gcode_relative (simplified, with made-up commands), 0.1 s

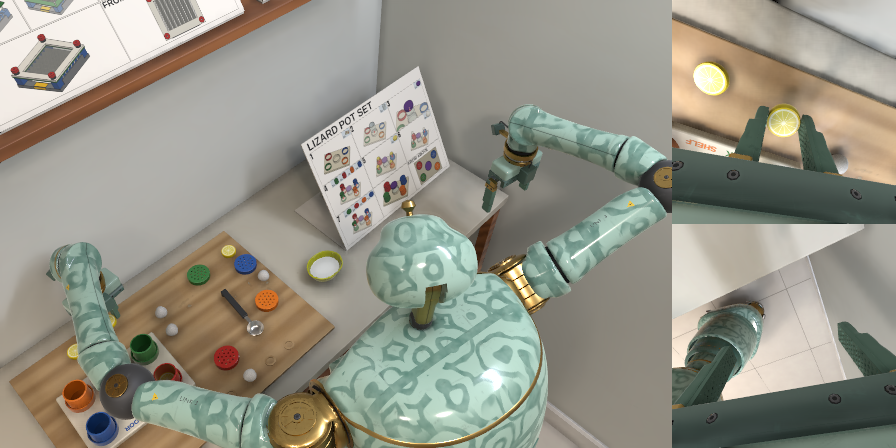R 305 -458 185, -1 1 -100, 0 -100 -1, 110. L 621 414 51, 0 0 -100, 31 -95 0, 33. Base. Camera -231 405 1199, 52 -37 -77, -58 -81 0

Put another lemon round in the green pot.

T2 G91 G1 X-16.9 Y-5.6 Z10.7 A0.0 B0.0 C0.0 S31.2
